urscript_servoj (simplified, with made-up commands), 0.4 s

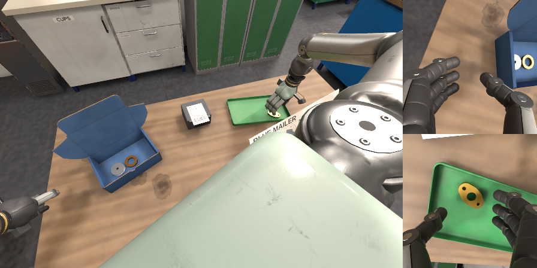R joints 81 91 -111 74 -60 10 -6, 320 -700 64, 1 3 -100, 15 99 3, 69, tips 0 -45 145, 23 43 147, 0 43 147, -23 43 147. L joints 98 69 -125 125 -33 -24 -144, 509 255 143, 48 -24 -84, -13 -97 21, 31, tips 0 25 145, 23 -23 147, 0 -24 147, -23 -24 146. Torso joints 807. Base. Head -39 57. Camera 107 -45 720, 42 -34 -84, -63 -78 0
right: servoj([1.4104, 1.5811, -1.9409, 1.2857, -1.0497, 0.1731, -0.1092])
right: rq_move(115)
right: set_thumb([0.000, -0.045, 0.145])
right: set_index([0.023, 0.043, 0.147])
right: set_middle([0.000, 0.043, 0.147])
right: set_ring([-0.023, 0.043, 0.147])
left: servoj([1.7080, 1.2119, -2.1772, 2.1758, -0.5720, -0.4204, -2.5051])
left: rq_move(193)
left: set_thumb([0.000, 0.025, 0.145])
left: set_index([0.023, -0.023, 0.147])
left: set_middle([0.000, -0.024, 0.147])
left: set_ring([-0.023, -0.024, 0.146])
set_torso([0.807])
set_base([0.000, 0.000, 0.0000])
set_head([-0.6800, 1.0030])

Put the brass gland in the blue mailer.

right: servoj([1.3202, 1.5008, -1.9900, 1.2188, -0.9197, 0.2294, -0.0350])
left: servoj([1.7082, 1.2129, -2.1773, 2.1771, -0.5720, -0.4212, -2.5055])
left: set_thumb([0.000, 0.025, 0.144])
left: set_middle([0.000, -0.024, 0.146])
set_base([0.000, 0.000, 0.0002])
set_head([-0.6774, 1.0024])
